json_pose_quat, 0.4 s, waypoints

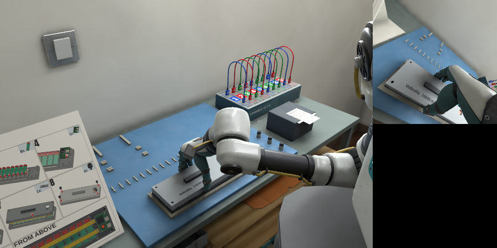R 328 -363 51, 0 -1 -100, 78 -63 1, 81, tips 14 -2 124, 21 95 127, 4 94 125, -12 94 122, -28 102 103. Base. Camera 215 269 595, 18 -84 -51, -98 -20 -1
{"arm": {"position": [0.328, -0.363, 0.051], "rotation": [0.006, 0.903, 0.429, -0.001], "gripper": 0.081, "thumb": [0.014, -0.002, 0.124], "index": [0.021, 0.095, 0.127], "middle": [0.004, 0.094, 0.125], "ring": [-0.012, 0.094, 0.122], "little": [-0.028, 0.102, 0.103]}, "base": [0.000, 0.000, 0.000]}

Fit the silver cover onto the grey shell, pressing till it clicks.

{"arm": {"position": [0.327, -0.361, 0.049], "rotation": [0.006, 0.903, 0.430, -0.002], "gripper": 0.066, "thumb": [0.015, 0.022, 0.125], "index": [0.021, 0.091, 0.128], "middle": [0.004, 0.087, 0.125], "ring": [-0.012, 0.092, 0.122], "little": [-0.028, 0.103, 0.103]}}
